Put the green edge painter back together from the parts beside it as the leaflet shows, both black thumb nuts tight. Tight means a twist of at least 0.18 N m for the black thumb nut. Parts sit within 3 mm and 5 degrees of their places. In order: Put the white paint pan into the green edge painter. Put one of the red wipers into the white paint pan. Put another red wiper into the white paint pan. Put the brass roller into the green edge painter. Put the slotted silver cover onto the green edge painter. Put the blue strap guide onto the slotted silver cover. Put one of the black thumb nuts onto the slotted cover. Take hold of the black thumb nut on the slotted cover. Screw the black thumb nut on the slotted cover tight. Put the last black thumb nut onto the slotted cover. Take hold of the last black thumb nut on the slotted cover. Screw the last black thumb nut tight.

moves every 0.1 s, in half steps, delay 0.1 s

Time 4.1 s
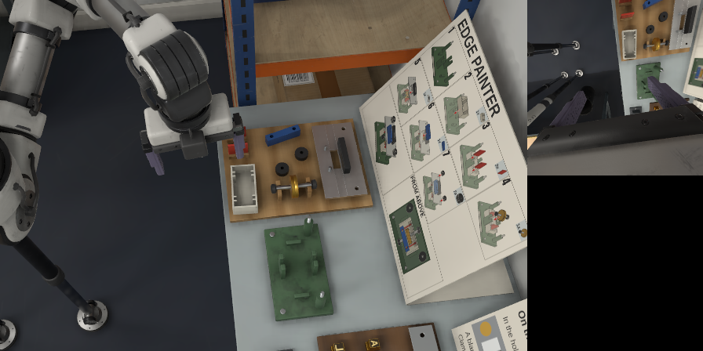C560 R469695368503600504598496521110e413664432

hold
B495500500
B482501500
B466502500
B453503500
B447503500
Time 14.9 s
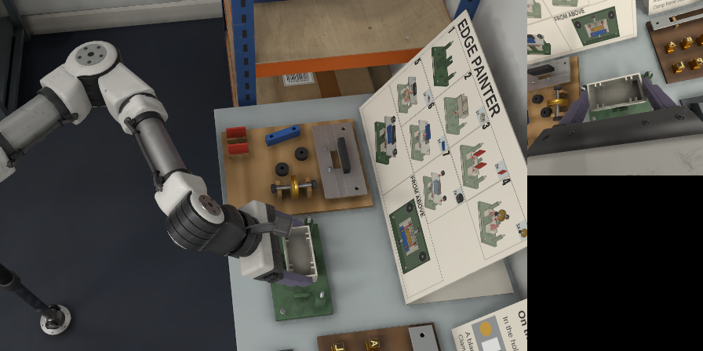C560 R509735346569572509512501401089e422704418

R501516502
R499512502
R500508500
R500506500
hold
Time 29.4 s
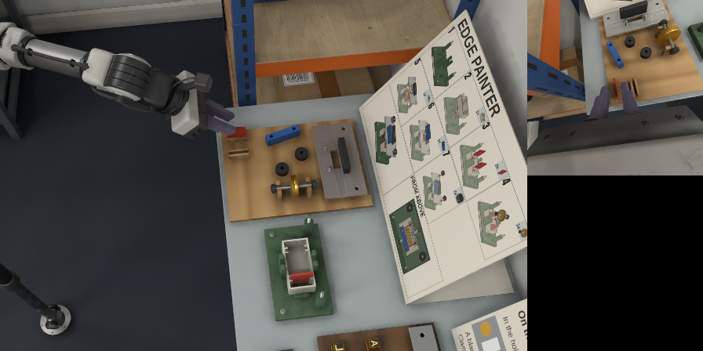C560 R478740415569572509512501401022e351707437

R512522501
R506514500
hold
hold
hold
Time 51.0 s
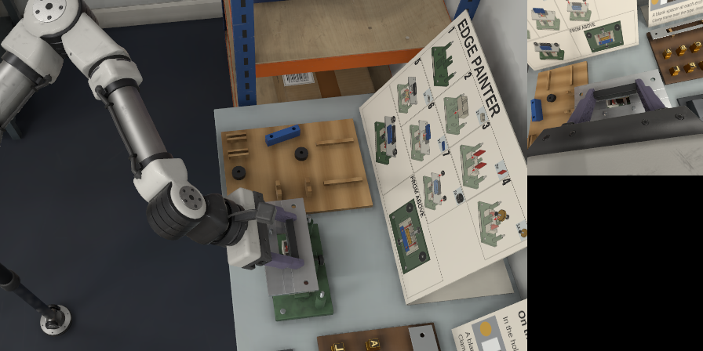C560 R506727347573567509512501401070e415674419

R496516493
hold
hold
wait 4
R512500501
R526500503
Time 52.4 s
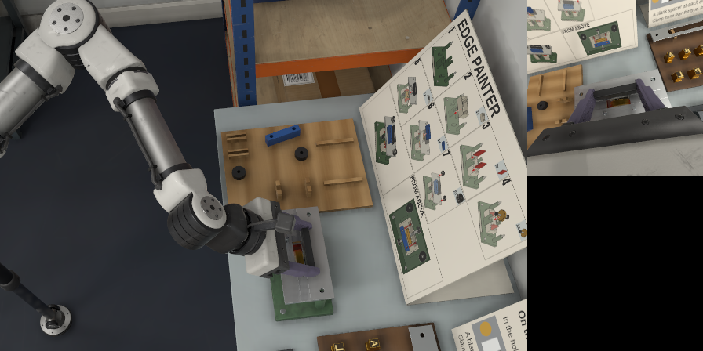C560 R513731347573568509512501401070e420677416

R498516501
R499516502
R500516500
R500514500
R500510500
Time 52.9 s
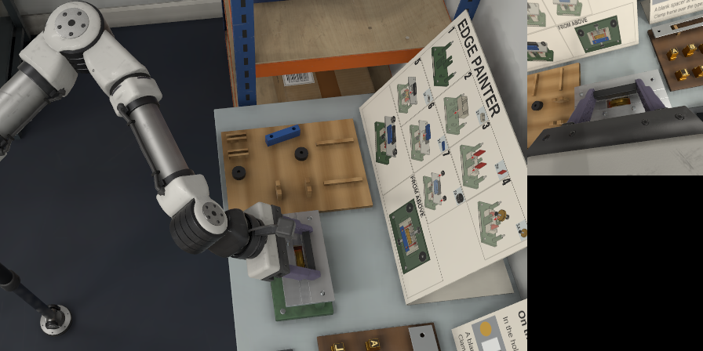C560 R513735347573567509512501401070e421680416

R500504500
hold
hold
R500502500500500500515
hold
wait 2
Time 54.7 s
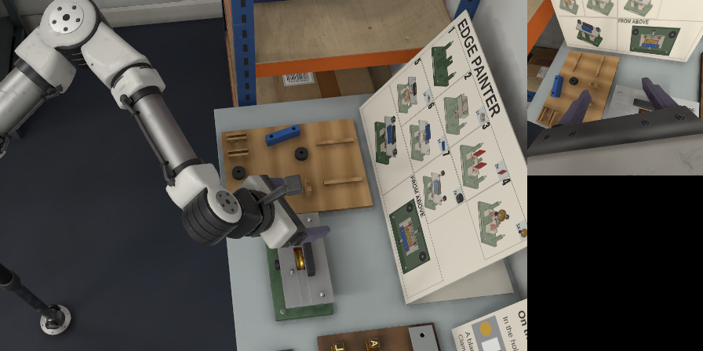C560 R511728367559568543559500419092e422674413

R485526600499424502500e523514484
R483526597499424502500e523518484
R482526595499424502500e524510480
R483526591499424502500e523500475
R483524591500426500500e525492472
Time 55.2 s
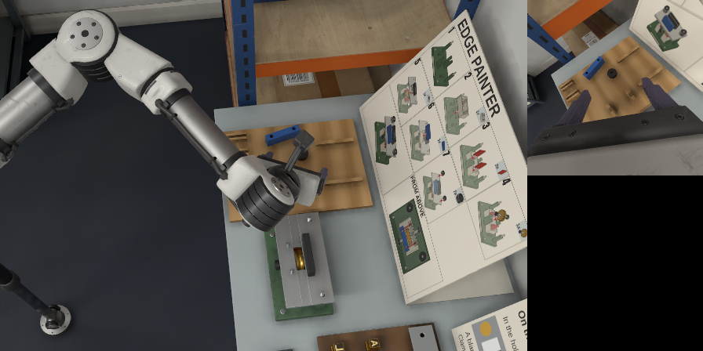C560 R508734392519569570596500473092e428677409

R482526586499426502500e526492468
R482524580499430502500e525500470
R487520563500444500500e522516479
R490520545500460500500e517514484
R495516526500478500500e512504487
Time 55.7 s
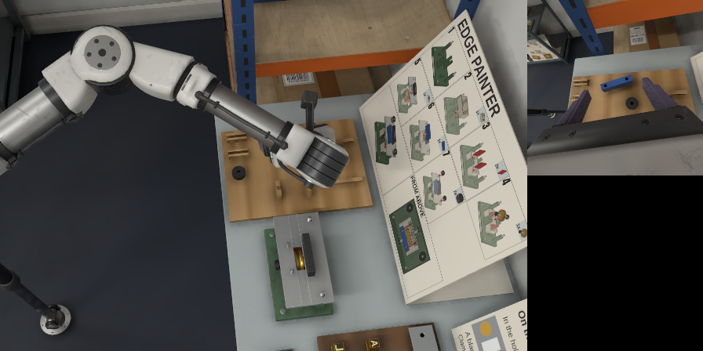C560 R504740411478570568595501530092e434678402

R499512512e507498491
R499508502500498500500e503500497
Re501498498
hold
hold
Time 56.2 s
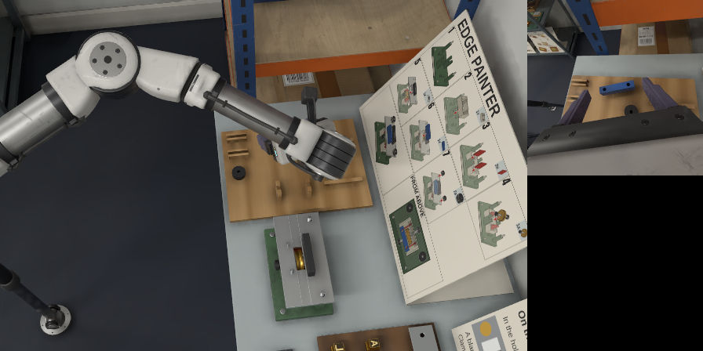C560 R503742414473570566593501537092e435678400

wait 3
R498510508
R496522515
R493532519
R493534517
R495526511
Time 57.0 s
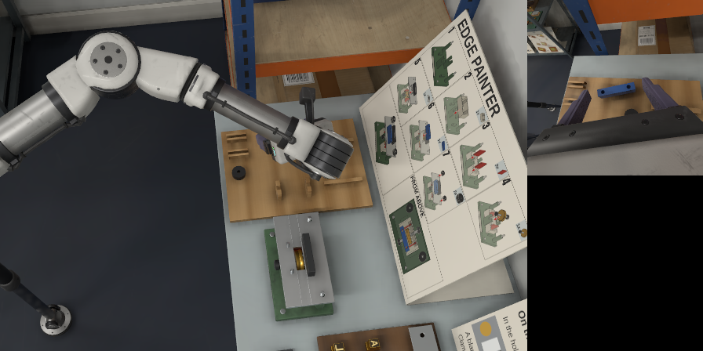C560 R502746416473570566593501537092e435680402

R498516506
R499508502
hold
hold
R500500500501500498467
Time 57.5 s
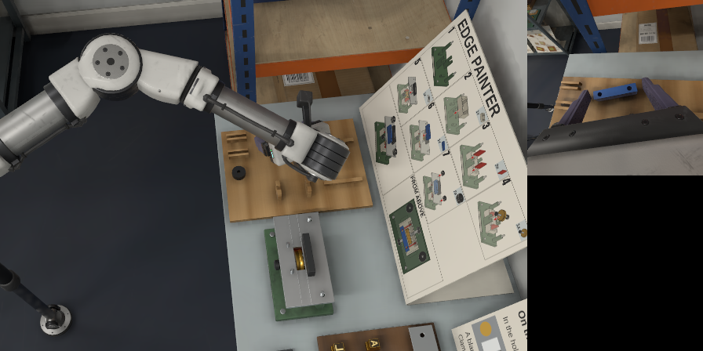C560 R502750418473570566593501537092e435682403

hold
hold
hold
hold
hold
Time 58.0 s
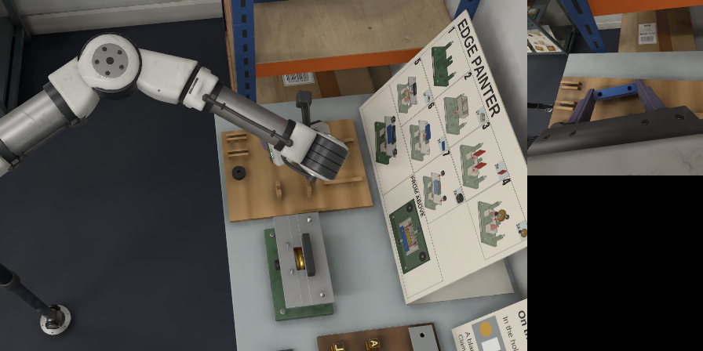C560 R502750418473570567593500537069e434682403

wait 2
R500484500
R501464496499504502500
R502444478500518500500e485452502
R504436455500536500500
R505446431500556500500
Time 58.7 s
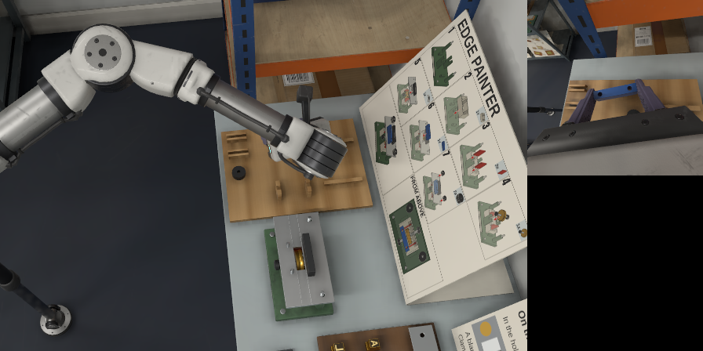C560 R502742415479570569596500529069e433678403

R508464413500568500500
R510476405500574500500
R511480401499574502500e472482519
R509480401498574501500e474512532
R509480399498574499500e474516532
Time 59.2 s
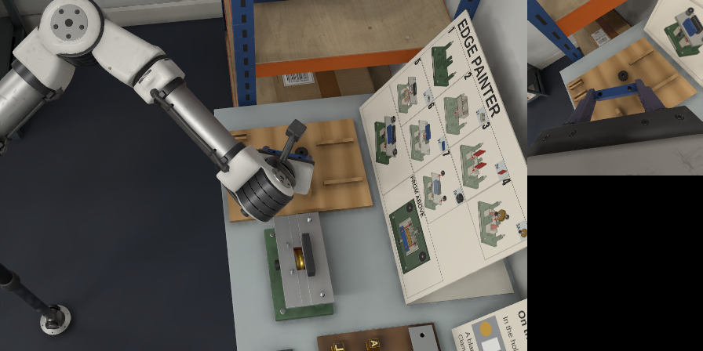C560 R504734392522569569595501469069e425666406

R509478399500574500500e479524531
R508478396500574500500
R507478394498574499500
R505478393499576498500
R503482393500576500500
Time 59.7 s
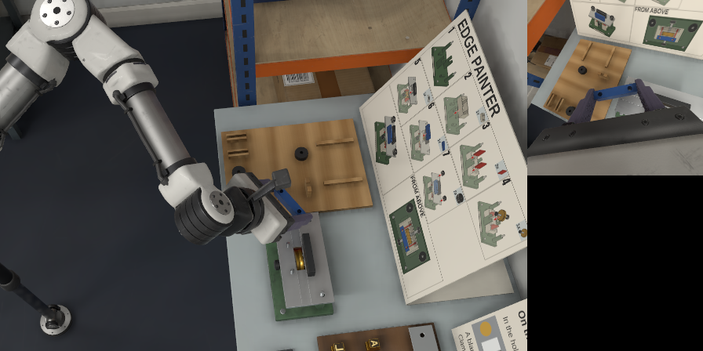C560 R506728365559570541556501417069e420669413

R503490401500570500500
R502512426500552500500e493510510
R500530454498532499500
R501532482
R502522494
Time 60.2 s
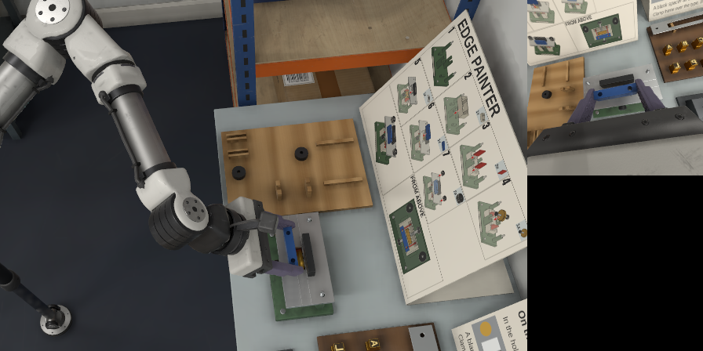C560 R506730346571569510513501401069e417671416

R500510500500500500500
hold
hold
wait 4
R500506500
R500514500
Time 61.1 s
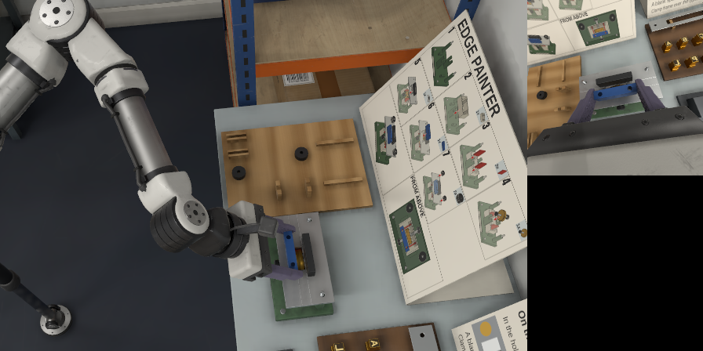C560 R506732346571569510512501401069e418673416

R500518500
R500516500
R500514500
R500510500
R500506500
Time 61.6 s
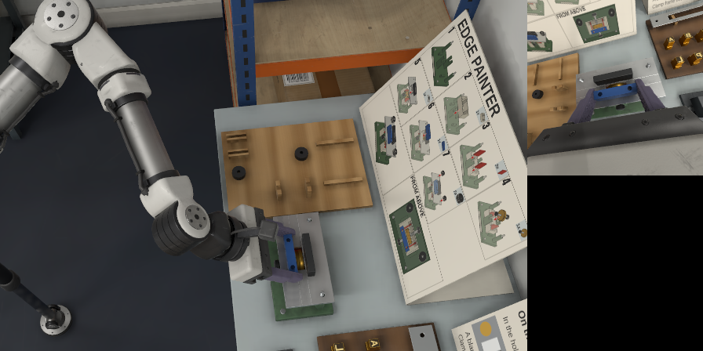C560 R506736346571569510512501401069e419675416

hold
hold
R500502500499500502513
hold
hold
hold
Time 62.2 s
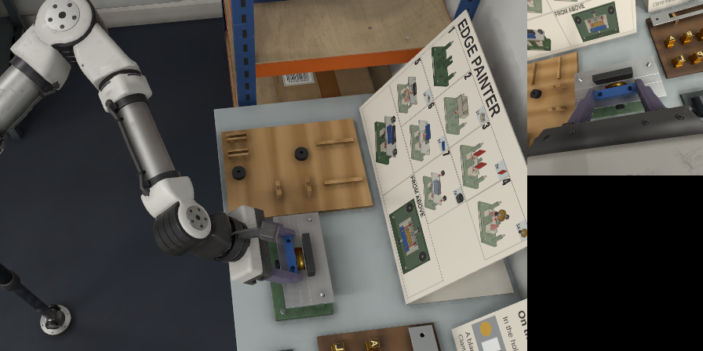C560 R506736346571570509512501401069e419675416

hold
hold
R500498500
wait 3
R500484500
R499466502500498500500
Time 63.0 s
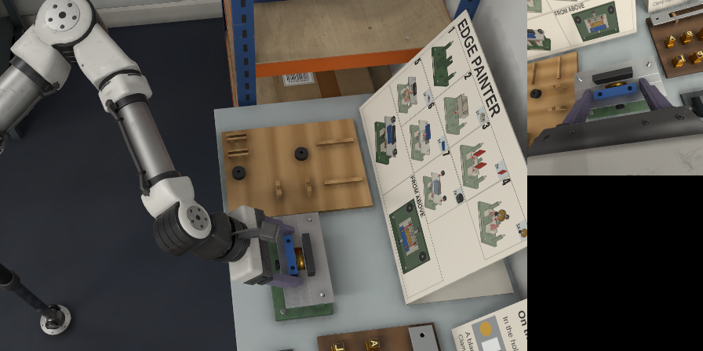C560 R506736346571570509512501401082e419675416

R494446515497482503500
R488440530492458508500
R478466550484428512500e515470477
R470502564479406517500e526490474
R464526571476394520500e532506476
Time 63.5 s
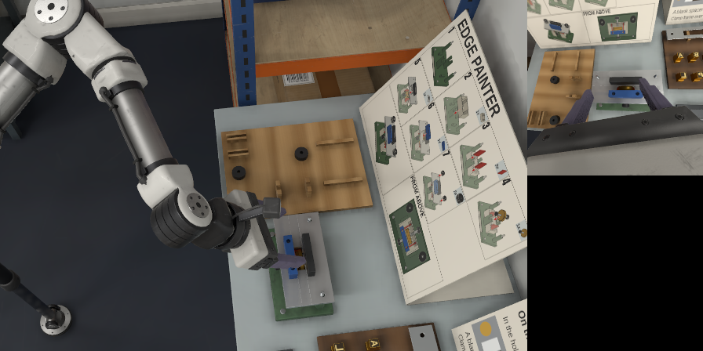C560 R503725352563574523539496408082e419669414

R460530570476392520500e531518479
R458528567476390520500e524524488
R458530563474390518460e515534500
R461528560474390511460e499528512
R463528558475390501460e480506519
